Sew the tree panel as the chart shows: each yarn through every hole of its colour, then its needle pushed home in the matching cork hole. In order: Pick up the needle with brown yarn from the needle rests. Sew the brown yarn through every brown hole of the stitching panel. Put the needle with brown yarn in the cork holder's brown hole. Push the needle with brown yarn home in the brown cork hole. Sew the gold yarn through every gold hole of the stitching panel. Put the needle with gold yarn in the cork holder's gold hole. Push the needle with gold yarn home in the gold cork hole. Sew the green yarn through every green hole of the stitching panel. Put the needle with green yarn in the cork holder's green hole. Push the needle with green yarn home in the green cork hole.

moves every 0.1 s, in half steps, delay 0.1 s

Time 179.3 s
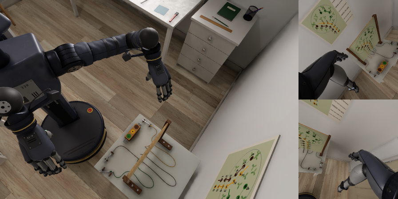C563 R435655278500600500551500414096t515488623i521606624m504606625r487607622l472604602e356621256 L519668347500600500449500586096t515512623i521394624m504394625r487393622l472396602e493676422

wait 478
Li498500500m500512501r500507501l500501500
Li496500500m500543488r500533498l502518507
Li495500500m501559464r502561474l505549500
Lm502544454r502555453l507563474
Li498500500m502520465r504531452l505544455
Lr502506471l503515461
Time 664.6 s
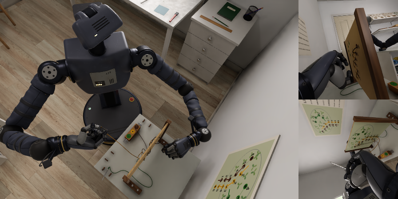C563 R469663302564463567571561465000t517537607i520551609m507545565r490541558l478541552e359712306 L534720293418555486541575552008t517469607i518436608m506457574r490460566l479461559e575731385

R473454513
R475454513
R478460509
R482468507
R484474507
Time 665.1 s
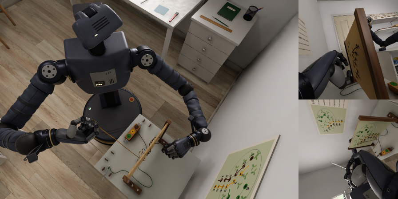C563 R462652305565464567571561465000t517537607i520551609m507545565r490541558l478541552e356706306 L534720293418555486541575552008t517469607i518436608m506457574r490460566l479461559e575731385

R484474507
R484472507
R484472507
R484472507
R484472507
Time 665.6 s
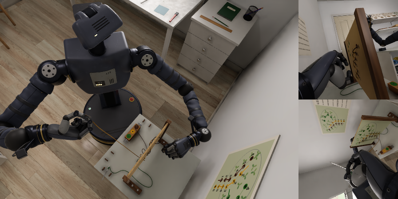C563 R458644307565464567571561465000t517537607i520551609m507545565r490541558l478541552e355703306 L534720293418555486541575552008t517469607i518436608m506457574r490460566l479461559e575731385

R484472507
R484474507
R490484503
hold
hold
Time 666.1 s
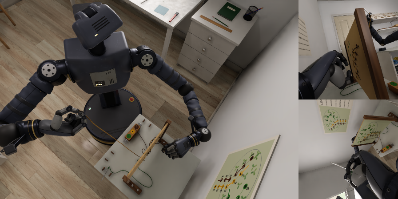C563 R455638308565464567571561465000t517537607i520551609m507545565r490541558l478541552e354699306 L534720293418555486541575552008t517469607i518436608m506457574r490460566l479461559e575731385

hold
hold
R500500502
hold
hold
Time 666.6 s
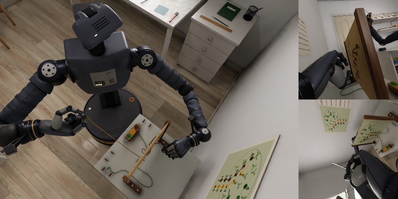C563 R455639308564463567571561465000t517537607i520551609m507545565r490541558l478541552e354699306 L534720293418555486541575552008t517469607i518436608m506457574r490460566l479461559e575731385

hold
hold
hold
hold
hold
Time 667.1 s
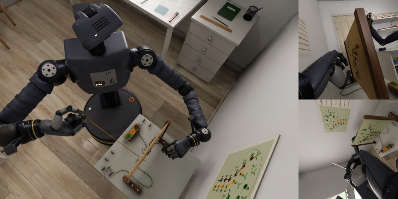C563 R455639308564463567571561465000t517537607i520551609m507545565r490541558l478541552e354699306 L534720293418555486541575552008t517469607i518436608m506457574r490460566l479461559e575731385

hold
hold
hold
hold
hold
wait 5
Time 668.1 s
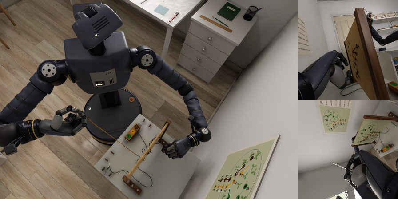C563 R455639308564463567571561465000t517537607i520551609m507545565r490541558l478541552e354699306 L534720293418555486541575552008t517469607i518436608m506457574r490460566l479461559e575731385

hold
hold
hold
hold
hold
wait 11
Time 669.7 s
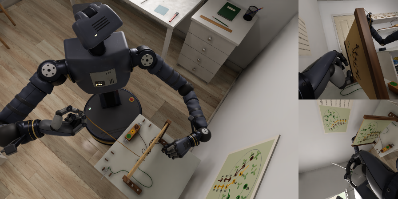C563 R455639308564463567571561465000t517537607i520551609m507545565r490541558l478541552e354699306 L534720293418555486541575552008t517469607i518436608m506457574r490460566l479461559e575731385

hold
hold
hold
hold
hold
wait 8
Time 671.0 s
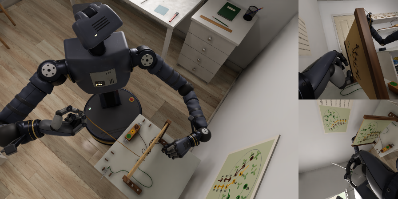C563 R455639308564463567571561465000t517537607i520551609m507545565r490541558l478541552e354699306 L534720293418555486541575552008t517469607i518436608m506457574r490460566l479461559e575731385

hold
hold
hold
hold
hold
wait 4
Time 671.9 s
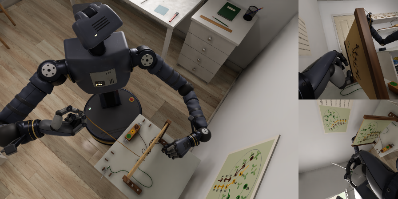C563 R455639308564463567571561465000t517537607i520551609m507545565r490541558l478541552e354699306 L534720293418555486541575552008t517469607i518436608m506457574r490460566l479461559e575731385

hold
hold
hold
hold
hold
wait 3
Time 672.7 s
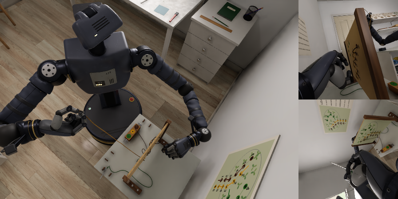C563 R455639308564463567571561465000t517537607i520551609m507545565r490541558l478541552e354699306 L534720293418555486541575552008t517469607i518436608m506457574r490460566l479461559e575731385

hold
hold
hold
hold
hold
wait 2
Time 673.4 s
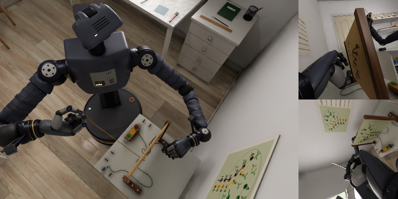C563 R455639308564463567571561465000t517537607i520551609m507545565r490541558l478541552e354699306 L534720293418555486541575552008t517469607i518436608m506457574r490460566l479461559e575731385

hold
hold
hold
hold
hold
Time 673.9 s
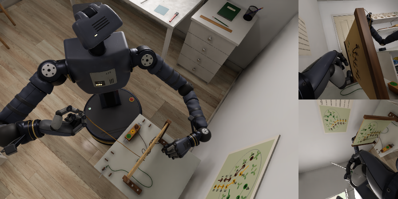C563 R455639308564463567571561465000t517537607i520551609m507545565r490541558l478541552e354699306 L534720293418555486541575552008t517469607i518436608m506457574r490460566l479461559e575731385

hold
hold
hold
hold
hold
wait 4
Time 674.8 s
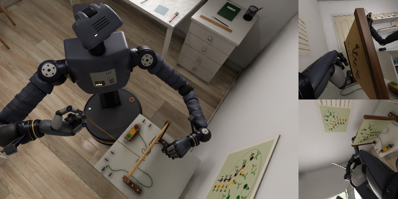C563 R455639308564463567571561465000t517537607i520551609m507545565r490541558l478541552e354699306 L534720293418555486541575552008t517469607i518436608m506457574r490460566l479461559e575731385

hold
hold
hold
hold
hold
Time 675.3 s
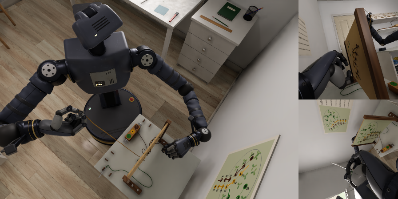C563 R455639308564463567571561465000t517537607i520551609m507545565r490541558l478541552e354699306 L534720293418555486541575552008t517469607i518436608m506457574r490460566l479461559e575731385

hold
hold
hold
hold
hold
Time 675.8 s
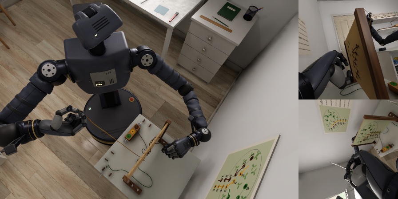C563 R455639308564463567571561465000t517537607i520551609m507545565r490541558l478541552e354699306 L534720293418555486541575552008t517469607i518436608m506457574r490460566l479461559e575731385

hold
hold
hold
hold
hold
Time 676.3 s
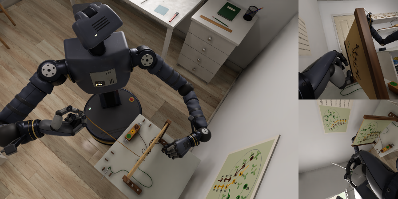C563 R455639308564463567571561465000t517537607i520551609m507545565r490541558l478541552e354699306 L534720293418555486541575552008t517469607i518436608m506457574r490460566l479461559e575731385

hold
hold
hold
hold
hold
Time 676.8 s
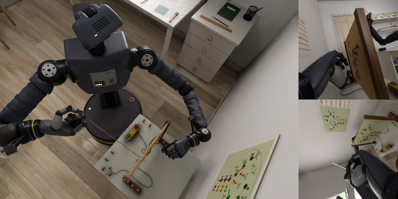C563 R455639308564463567571561465000t517537607i520551609m507545565r490541558l478541552e354699306 L534720293418555486541575552008t517469607i518436608m506457574r490460566l479461559e575731385

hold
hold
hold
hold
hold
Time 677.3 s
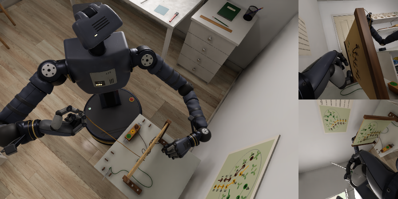C563 R455639308564463567571561465000t517537607i520551609m507545565r490541558l478541552e354699306 L534720293418555486541575552008t517469607i518436608m506457574r490460566l479461559e575731385

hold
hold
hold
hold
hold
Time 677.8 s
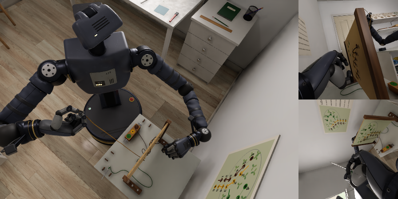C563 R455639308564463567571561465000t517537607i520551609m507545565r490541558l478541552e354699306 L534720293418555486541575552008t517469607i518436608m506457574r490460566l479461559e575731385

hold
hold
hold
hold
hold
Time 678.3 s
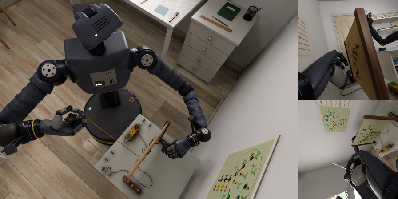C563 R455639308564463567571561465000t517537607i520551609m507545565r490541558l478541552e354699306 L534720293418555486541575552008t517469607i518436608m506457574r490460566l479461559e575731385

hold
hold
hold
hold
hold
